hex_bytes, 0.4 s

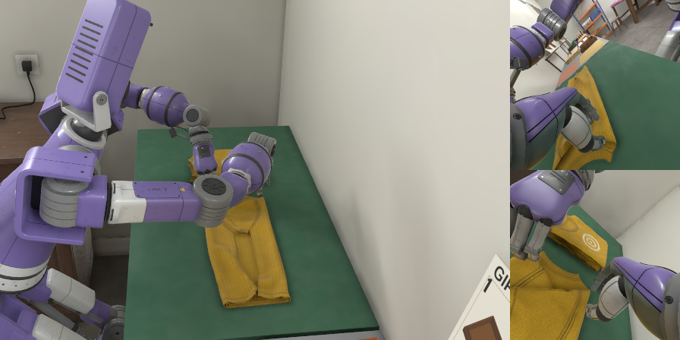R 51 909 1472, 13 99 1, -5 0 100, 28, tips 15 27 124, 21 70 125, 4 72 125, -12 70 122. L -112 930 1488, 12 99 -3, -23 5 97, 31, tips 15 -25 124, 21 -71 125, 4 -71 125, -12 -71 122. Base. Camera 985, 2 50 87, 100 -4 0

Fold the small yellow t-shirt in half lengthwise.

83596392B7BC7A16EBC6E7FF86D7E68007D17F38007FC7F48008008007FF7E98528557CD8A4B9480281E7FF802812809801815808800800800800800800
